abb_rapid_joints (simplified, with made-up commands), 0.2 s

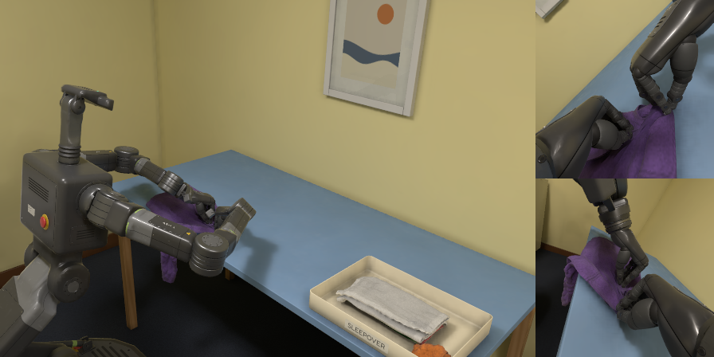R joints 70 66 -66 102 121 -48 -46, 491 -204 803, 0 34 -94, 43 85 31, 0, tips 14 39 125, 22 48 125, 2 48 126, -13 47 121, -28 49 109. L joints 90 6 -90 99 33 -82 82, 516 -118 801, 17 -5 -98, -95 25 -17, 0, tips 15 -41 125, 22 -50 126, 2 -47 126, -13 -47 121, -28 -49 110. Torso joints 168. Base. Camera -558 -1467 1721, 66 64 -40, 71 -71 3
T_ROB_R: MoveAbsJ [70.1,66.0,-66.3,101.9,120.5,-48.3,-45.8], v10, fine, tool0;
T_ROB_R: g_MoveTo 0.0;
T_ROB_R: Set_thumb [13.7,38.8,124.9];
T_ROB_R: Set_index [22.0,48.3,125.0];
T_ROB_R: Set_middle [1.8,48.4,126.0];
T_ROB_R: Set_ring [-12.9,47.2,121.4];
T_ROB_R: Set_little [-28.0,48.9,109.3];
T_ROB_L: MoveAbsJ [89.7,5.8,-89.9,99.5,32.6,-82.1,81.7], v10, fine, tool0;
T_ROB_L: g_MoveTo 0.0;
T_ROB_L: Set_thumb [15.2,-41.3,124.8];
T_ROB_L: Set_index [22.4,-50.0,125.6];
T_ROB_L: Set_middle [2.1,-47.2,125.7];
T_ROB_L: Set_ring [-12.9,-47.3,121.1];
T_ROB_L: Set_little [-27.6,-49.3,109.6];
Set_torso [168.4];
Set_base [0.0,0.0,0.0];

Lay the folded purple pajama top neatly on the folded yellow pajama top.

T_ROB_R: Set_thumb [19.2,72.4,108.6];
T_ROB_R: Set_index [18.5,30.4,116.3];
T_ROB_R: Set_middle [4.7,38.3,120.5];
T_ROB_R: Set_ring [-12.9,47.8,121.4];
T_ROB_R: Set_little [-27.9,49.6,109.3];
T_ROB_L: MoveAbsJ [90.6,5.7,-89.1,98.4,34.4,-81.1,79.3], v40, fine, tool0;
T_ROB_L: Set_thumb [18.9,-74.1,108.5];
T_ROB_L: Set_index [18.6,-31.6,117.1];
T_ROB_L: Set_middle [4.6,-38.9,120.7];
T_ROB_L: Set_little [-27.6,-49.2,109.6];
Set_base [0.0,0.1,0.0];
